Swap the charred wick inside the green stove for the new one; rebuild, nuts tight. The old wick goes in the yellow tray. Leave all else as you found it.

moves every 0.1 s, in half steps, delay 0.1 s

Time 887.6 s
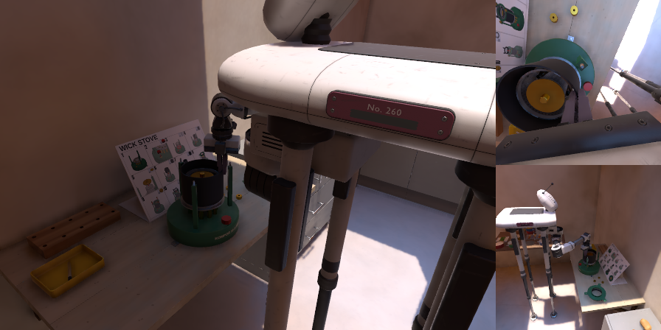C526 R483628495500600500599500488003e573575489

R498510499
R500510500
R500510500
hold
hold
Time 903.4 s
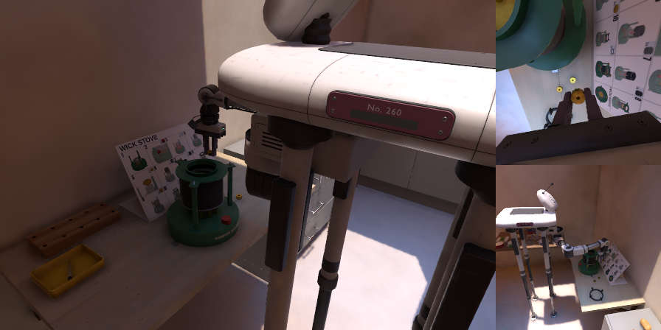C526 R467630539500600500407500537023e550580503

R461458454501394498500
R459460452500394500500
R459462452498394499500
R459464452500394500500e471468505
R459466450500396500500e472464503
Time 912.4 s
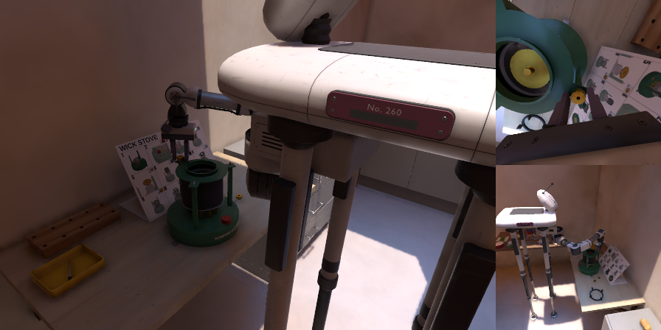C526 R445624513500600500400500494032e534579507

R500500500501376498500
R500500500501384498468
R500500500501426498500
R500500500500472500500
hold
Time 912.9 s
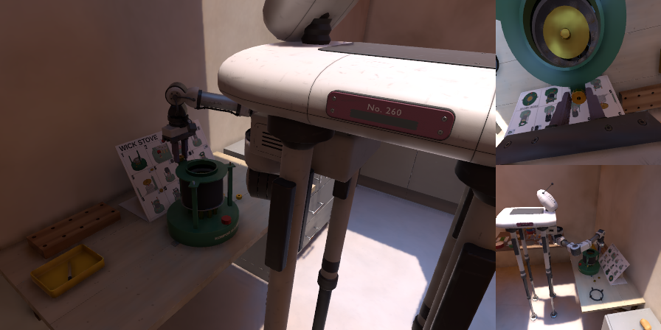C526 R445624512500600500442500418024e534580507

R502500501498500499500
hold
R502500501500508500500
R502500501500550500500
R502500501500596500500
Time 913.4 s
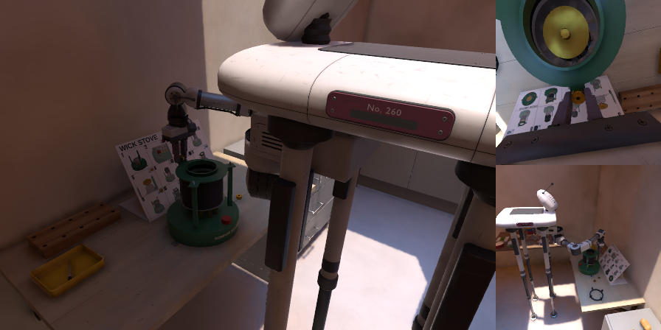C526 R445624512500600500439500421023e534580507

R502500501500620500500
R502500501500626500500
R500500500499626502500
R500500500499626502500
R500500500501626503500
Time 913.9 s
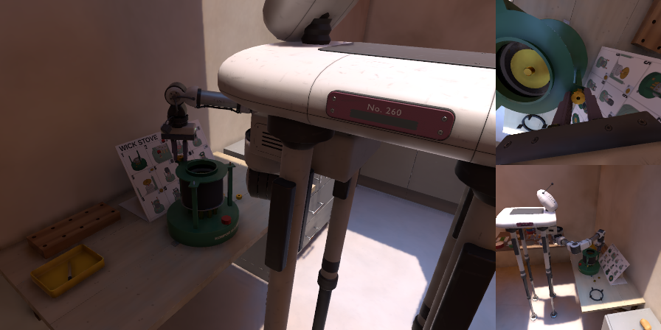C526 R445624513500600500401500516023e534576507

R500500500502626501500
R500500500499626502500
R500500500501624503500
R500500500502624501500e502482497
R500500500500624500500
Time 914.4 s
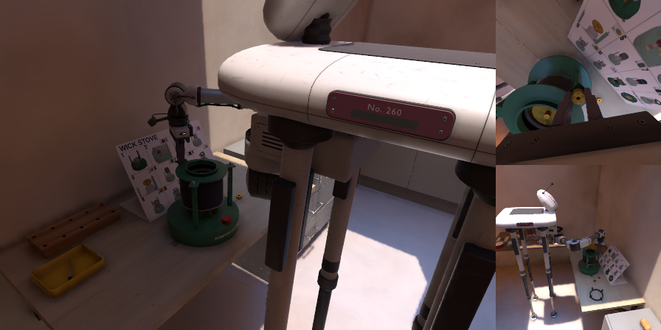C526 R445624512500600500472500596023e535570506

R499500502502624501500
R499500502502624501500
R499500502502626501500
R499500502502626501500
R499500502502624501500
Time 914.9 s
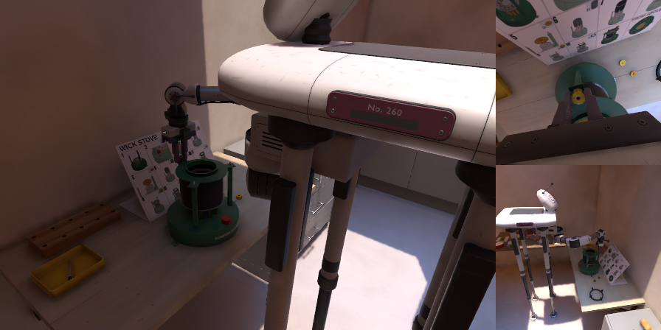C526 R445624512500600500575500566023e535564504

R499500502502624501500e500488496
R499500502502624501500e502502501
R499500502500616500510
R501500503502574501509
R501500503502530501500
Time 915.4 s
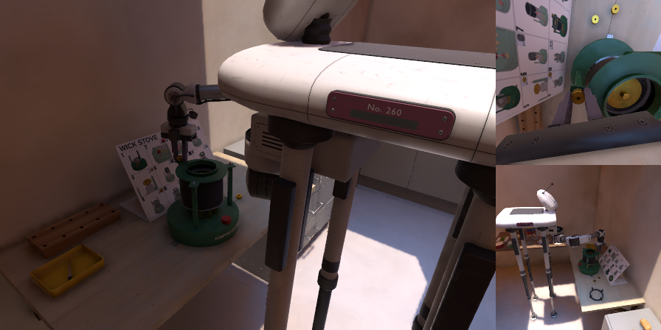C526 R445624512501600499594499467023e534560503

hold
hold
hold
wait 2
R500500500500452500500
R500500500500406500500
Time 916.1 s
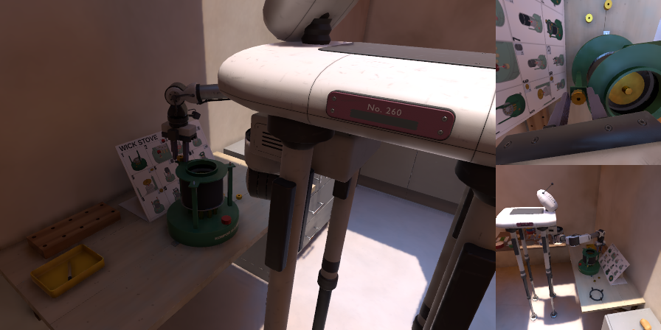C526 R445624513500600500592500462032e535558502

R501500498500386500500
R500500500501384498500
R500500500501382498500
R498500499500382500500
R500502500500384500500
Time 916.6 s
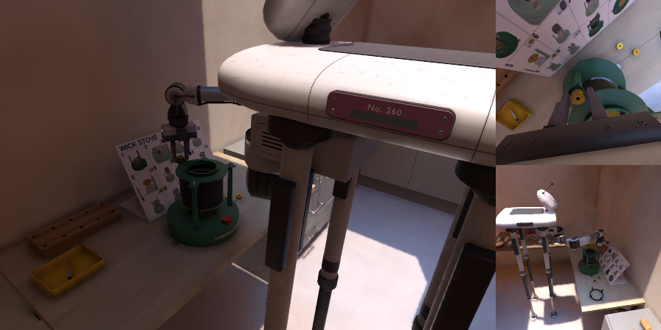C526 R445624513500600500584500554032e535565504

R500500500501384498500
R500500500501384498500
R500500500500384500500
R500500500500384500500e498530506
R500500500501384498500
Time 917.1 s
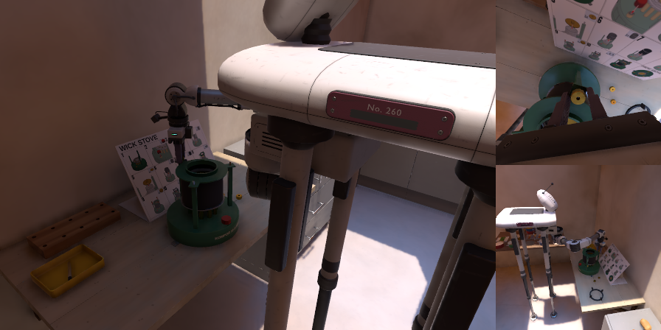C526 R445624513500600500495500600032e535571506

R500500500501382498500
R500500500500382500500
R500500500500384500500
R500500500501384498500
R500500500501384498500
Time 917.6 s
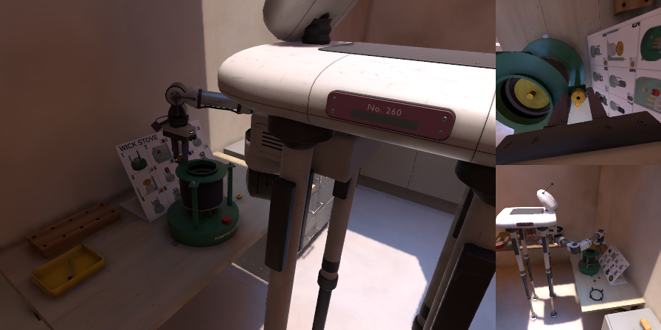C526 R445624513500600500411500545032e535577507

R500500500501382498500
R500500500501382498500
R500502500499384497500e500490500
R500500500498384499500
R500500500500392500468e501494498
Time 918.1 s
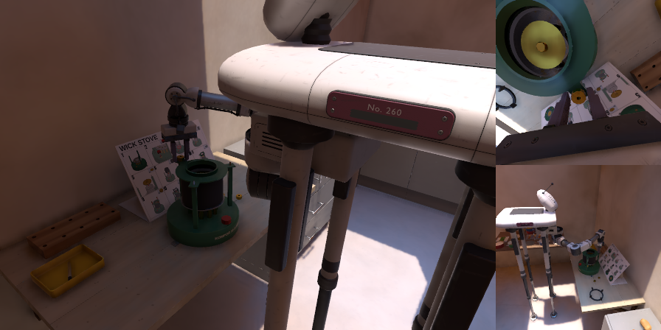C526 R445625513500600500417500445032e534579507

R500500500500430500500
R500500500500472500500
hold
hold
hold
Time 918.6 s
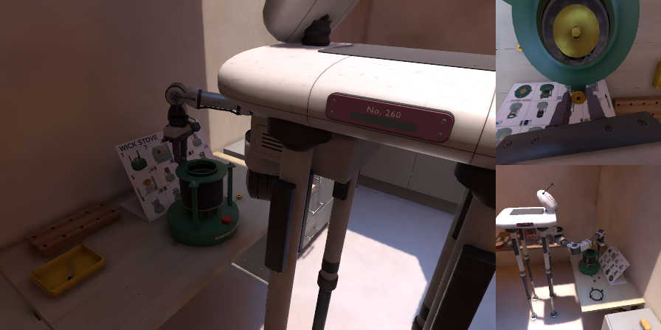C526 R445624512500600500456500410024e534579507

R502500501500508500500
R502500501500550500500
R502500501500596500500
R502500501500620500500
R500500500500626500500
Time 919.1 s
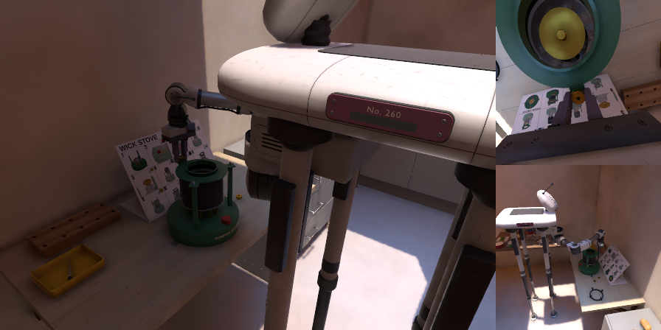C526 R445624512500600500428500430023e535577507

R500500500500626500500
R500500500500624500500
R502500501499624502500
R502500501499626502500
R500500500500626500500e502482497
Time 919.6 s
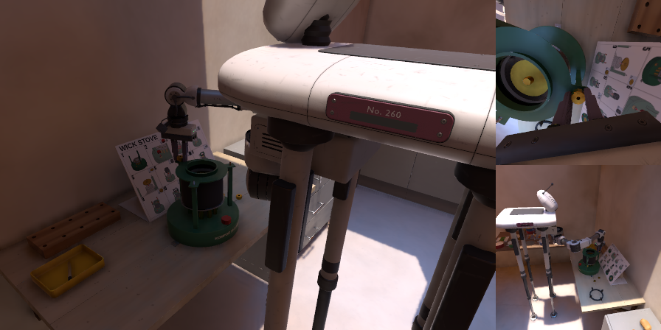C526 R445624512500600500406500534023e535571506

R500500500502624501500
R500500500502624501500
R500500500502624501500
R500500500502624501500
R500500500502624501500
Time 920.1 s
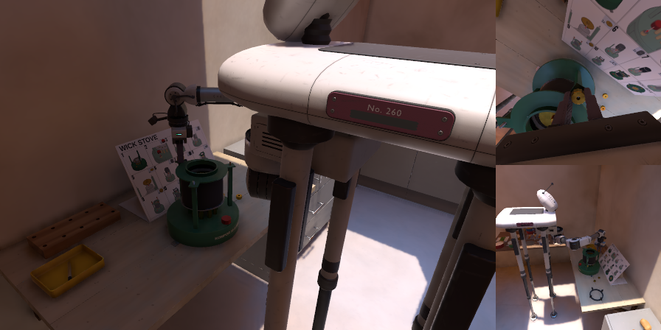C526 R445625512501600500491500600023e535565504

R499500502502626501500
R499500502502626501500e502488497
R499500502502624501500e502502501
R499500502502624501500
R500500500502624501500e502502501
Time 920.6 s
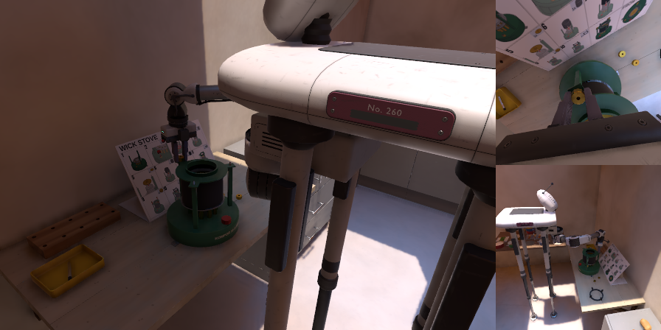C526 R445625512501600500586500551023e535561503

R499500502502624501500
R500500500500624500500e502502501
R500500500501618503510e502510504
R500500500502576501509
R502500501500530500500
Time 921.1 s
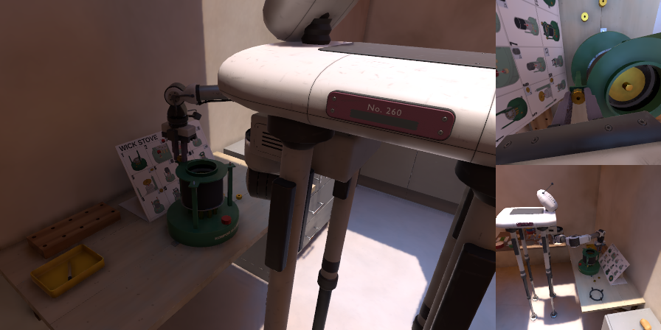C526 R445625512500600500584500446023e535561503

hold
hold
hold
hold
hold
R498500499500452500500
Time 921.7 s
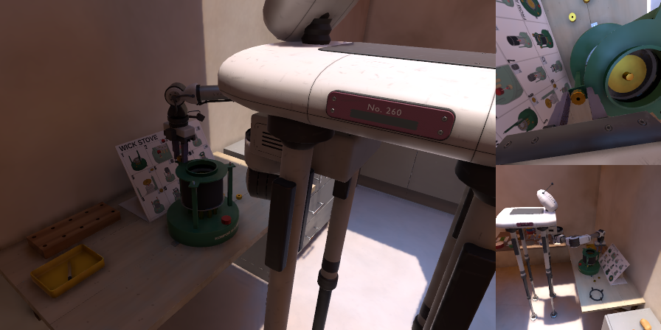C526 R445625513500600500577500436032e535561503

R498500499500406500500
R500502500500384500500
R500500500500384500500
R500500500500384500500
R500500500500384500500
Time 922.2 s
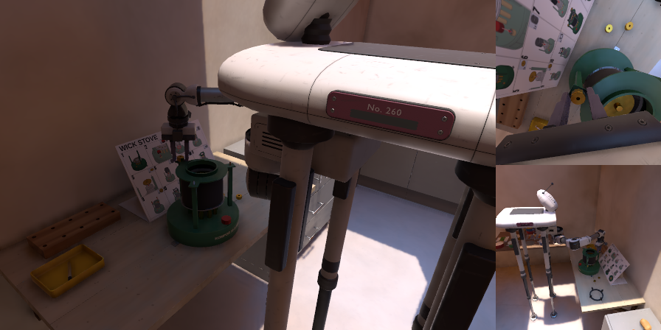C526 R445625512500600500599500515032e535566505

R500500500501382498500
R499500502501382498500e498526506
R500500500500384500500
R500500500500384500500
R502500501500384500500
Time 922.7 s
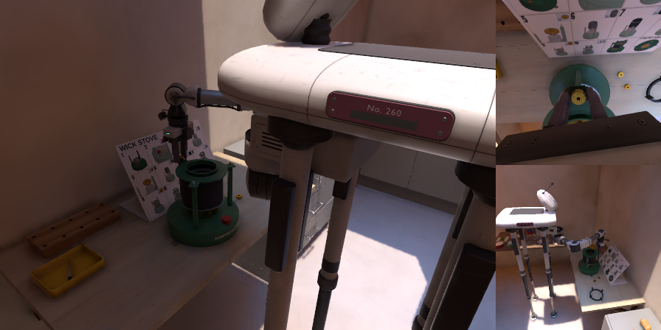C526 R445625512500600500536500593032e535572506

R500500500500384500500
R500500500500384500500
R500500500501382498500
R500500500501382498500
R500500500500384500500
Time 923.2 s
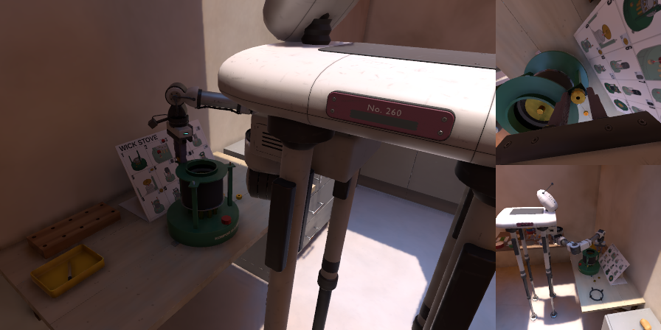C526 R445625513500600500436500577032e535577507

R500500500500384500500
R500500500501384498500
R500502500501382498500e500490500
R500502500500382500500
R500500500500384500500
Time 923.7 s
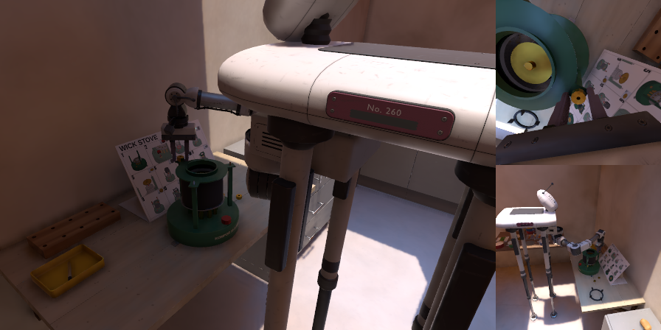C526 R445625513500600500402500482032e534579507

R500500500500392500468
R500500500501430498500
R500500500501472498500
hold
R502498501500508500500
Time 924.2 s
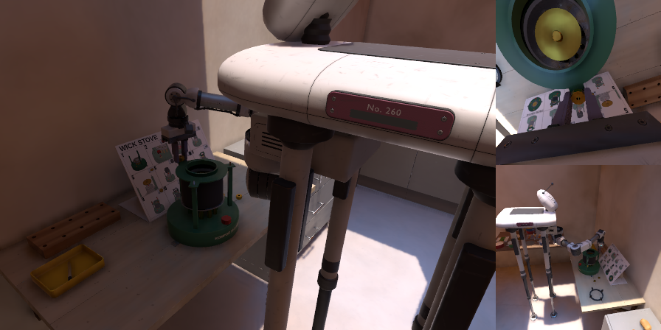C526 R445625513500600500431500427023e534580507

R502498501500550500500
R502500501500596500500
R500500500499622502500
R500500500499626502500
R500498500499626502500
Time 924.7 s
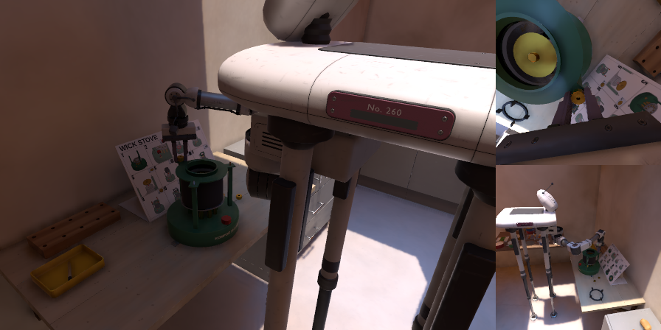C526 R445625513500600500401500487023e534578507

R500500500499626502500
R500500500499626502500
R500500500501624503500
R500500500501624503500
R500500500502624501500
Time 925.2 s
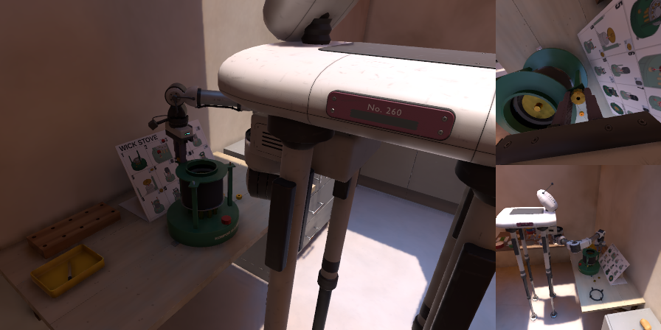C526 R445625512500600500446500584023e535573506

R500500500502624501500
R499500502502624501500
R499500502502624501500
R499500502502626501500
R499500502502626501500
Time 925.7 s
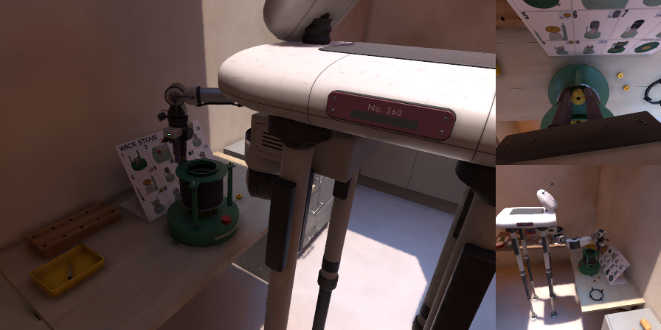C526 R445625512501600500552500585023e535566505

R499500502502624501500
R499500502502624501500e502482494
R499500502502624501500e503500499
R499500502502624501500
R499500502502624501500e501496498
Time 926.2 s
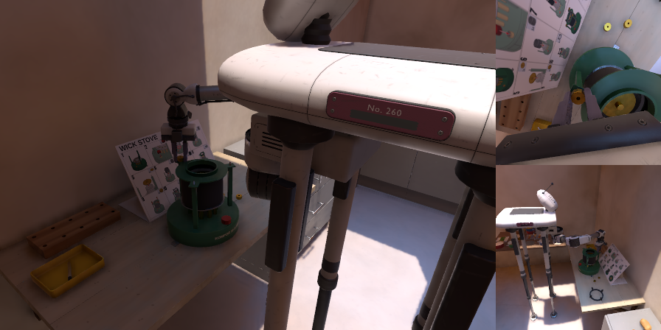C526 R445625512500600500600500490023e535561503

R501500503502626501500e502504501
R501500503501618503510
R502500501501574503509
R502500501500528500500
R500500500
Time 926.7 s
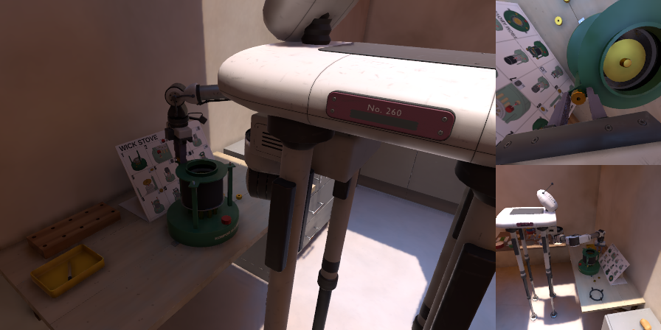C526 R445625513500600500555500416033e535559502

R497500501500500500500
hold
R500500500
hold
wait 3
R500500500500450500500
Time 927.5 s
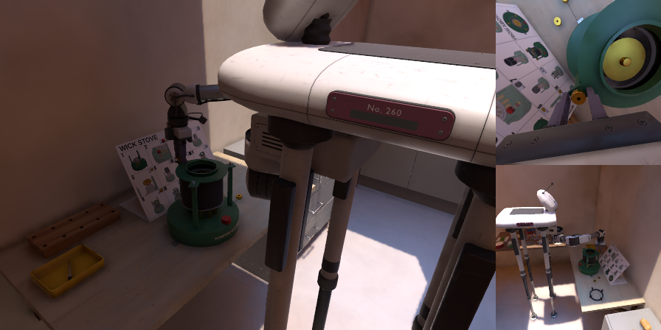C526 R445625513500600500554500416032e534558502

R500500500500400500500
R500500500500378500500
R500500500501376498500
R500500500501376498500
R500500500500376500500
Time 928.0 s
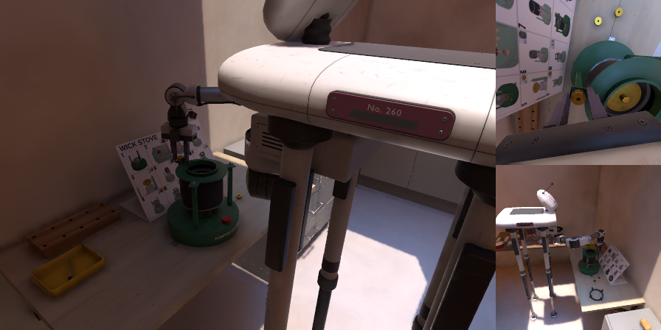C526 R445625513500600500600500491032e535564504

R500500500500376500500e502534508
R500500500500376500500
R500500500500376500500
R500500500501376498500
R500500500501376498500
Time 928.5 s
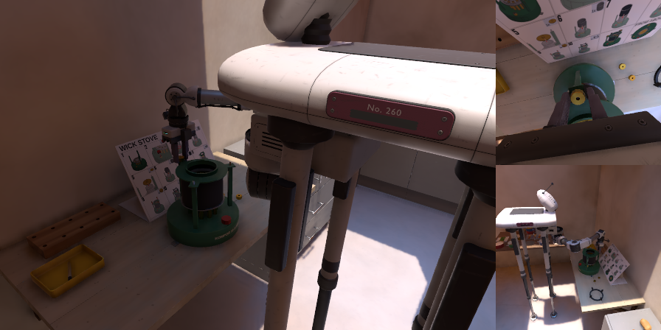C526 R445625513500600500552500586032e535572506

R500500500500374500500
R500500500500374500500
R500500500500376500500
R500500500501376498500
R500500500500376500500
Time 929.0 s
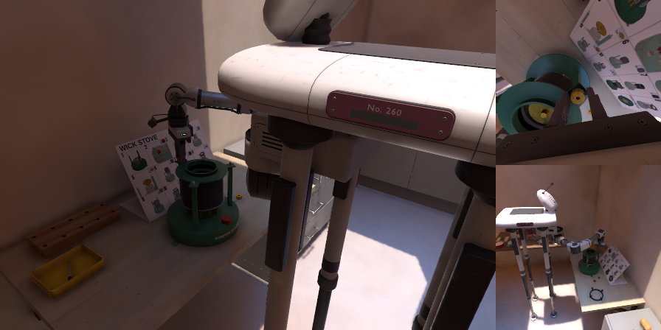C526 R445625513500600500445500583032e535577507

R500500500500376500500
R500500500501376498500
R500500500501376498500e496504502
R500500500501376498500e501488498
R500500500500376500500
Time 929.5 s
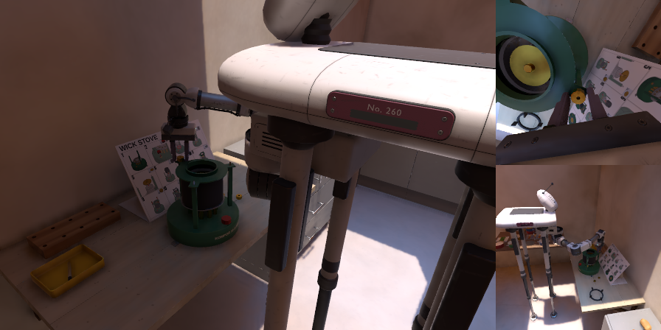C526 R445625513500600500401500487032e534580507

R500500500500374500500
R500500500501374498500
R500502500501384498468
R500500500499426497500
R500500500500472500500
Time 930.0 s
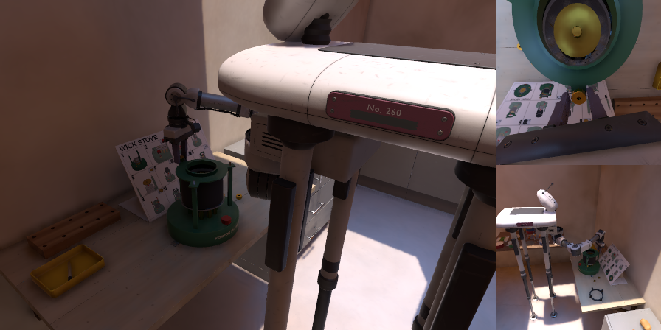C526 R445625513500600500464500407032e534581508

R500500500500494500500
hold
hold
R500500500500502500500
hold
hold
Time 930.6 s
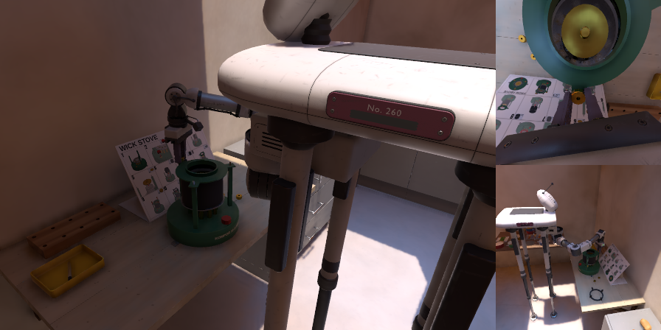C526 R445625512500600500469500405023e534581508

R502500501500550500500
R502500501500600500500
R502500501500622500500
R502500501500624500500
R502500501500624500500
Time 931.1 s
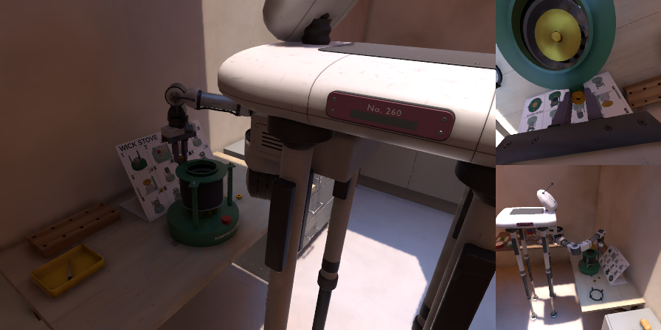C526 R445625512500600500423500436023e534579507

R500500500500626500500
R500500500502626501500
R502500501501624503500
R502500501501624503500
R502500501502624501500
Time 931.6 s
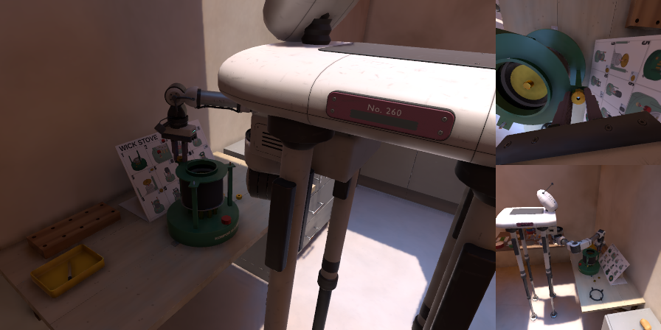C526 R445625512500600500409500542023e535574506

R500500500500624500500
R500500500502624501500
R500500500502624501500
R502500501502624501500e503480495
R502500501502626501500
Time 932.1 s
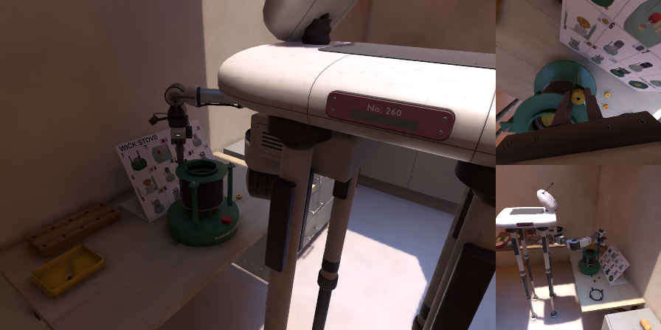C526 R445625512501600500498500600023e535567505

R500500500502626501500
R500500500502624501500
R500500500502618501500
R500500500500590500500
R500500500500560500500
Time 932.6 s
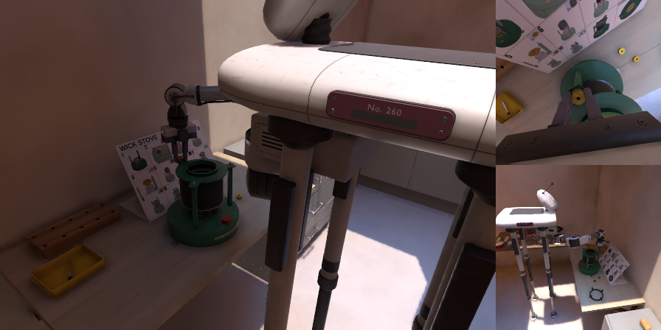C526 R445625512500600500589500546023e535561503

R500500500502546501500e503500499
R500500500502542501500e505522508
R500500500499540502500
R500500500499540502500
R500500500500542500500
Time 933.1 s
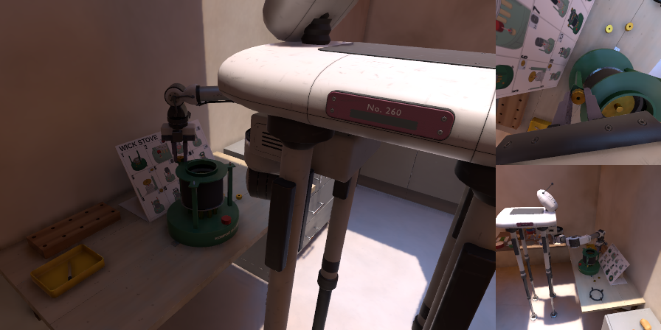C526 R445625512500600500600500502023e535561503

R500500500500542500500
R500500500500540500500
R500500500500540500500
R500500500500498500500
hold
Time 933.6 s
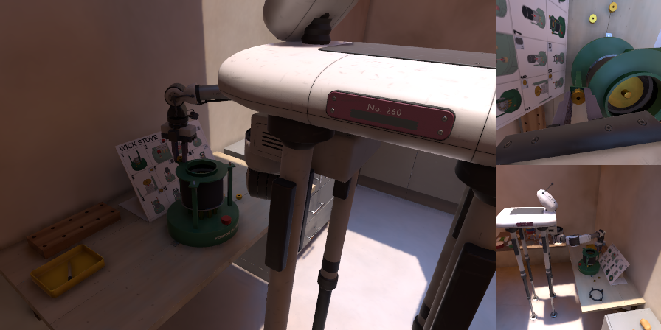C526 R445625512500600500594499466023e534558502

hold
R500500500500496500500
hold
R500500500500498500500
R500496500500516500500e502502501
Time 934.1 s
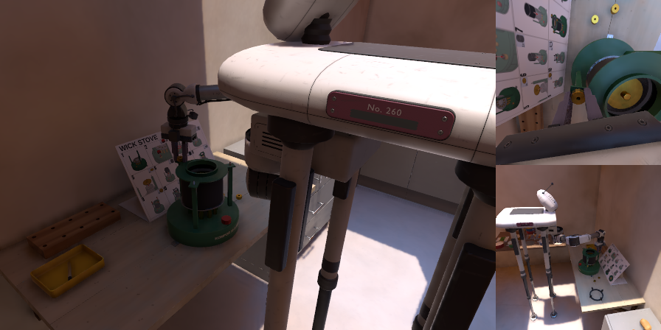C526 R445625512500600500596500473023e534559503

R500494500500534500500e504516505
R500494500500534500500e503522507
hold
hold
hold
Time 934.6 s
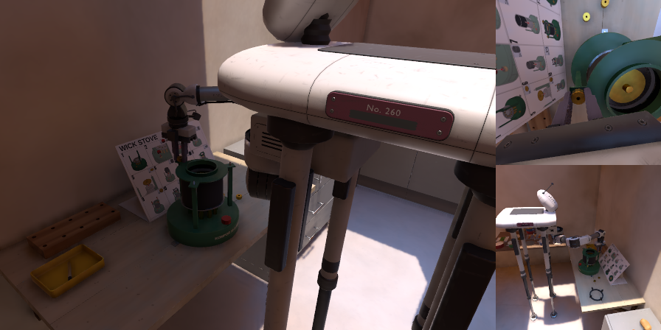C526 R445625512501600500591499458023e535562504

R500500500500500500500
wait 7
R500500500500500500513
hold
hold
hold
hold
hold
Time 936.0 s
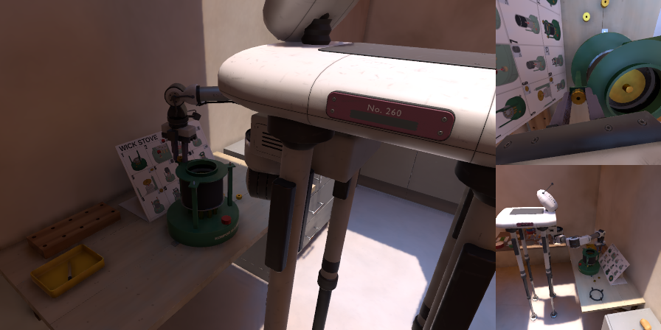C526 R445625512501600500591499458034e535562504

R500498500
R500480500500504500500
R503460502502502501500
R525456516502492501500
R552466531500476500500
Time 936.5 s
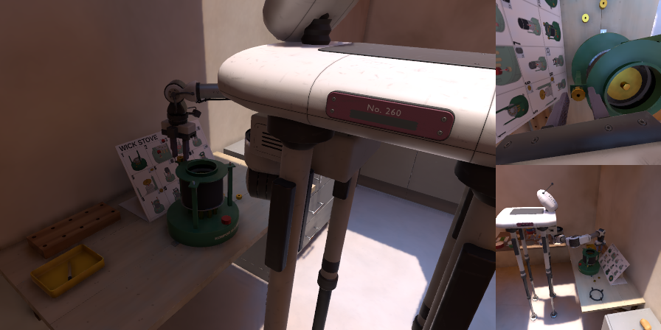C526 R445621513500600500590500457036e535560503

R585480550498446499500
R607492564500416500500
R617512570500398500500
R616530567501392498500
R607556564501390498500
